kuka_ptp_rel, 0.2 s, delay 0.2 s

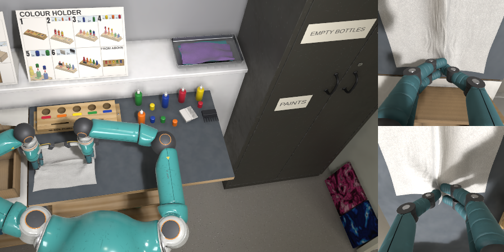R joints 135 26 -72 86 100 -95 78, 450 116 46, 2 1 -100, 98 21 3, 0, tips 0 -8 147, 12 7 148, -12 10 147. L joints 120 105 -70 128 -71 91 -116, 408 314 46, 2 0 -100, -98 -21 -2, 0, tips 0 7 146, 12 2 146, -12 -5 147. Torso joints 274. Base. Camera -351 -148 1526, 55 -8 -83, 1 -99 11

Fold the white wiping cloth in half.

R: PTP_REL {A1 0.08, A2 -0.02, A3 0.07, A4 0.00, A5 0.06, A6 -0.08, A7 0.05}
L: PTP_REL {A1 0.05, A2 -0.01, A3 0.07, A4 -0.02, A5 0.07, A6 0.09, A7 0.02}
L: SET_thumb({thumb_x 0.0, thumb_y 0.9, thumb_z 0.3})
L: SET_index({index_x 0.0, index_y -1.4, index_z 0.2})
L: SET_middle({middle_x 0.0, middle_y -1.9, middle_z 0.6})
